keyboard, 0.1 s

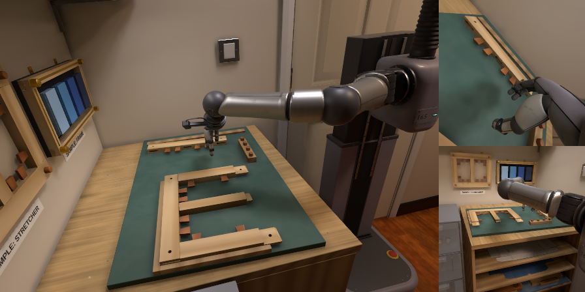R -59 380 711, -4 100 -5, -14 5 99, 50, tips 13 9 105, 20 72 105, 6 70 105, -8 34 56. Base. Camera 449, -4 46 88, 100 8 0

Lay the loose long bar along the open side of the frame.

> a13 w19 k1 j1 z2 middle 0 1 0
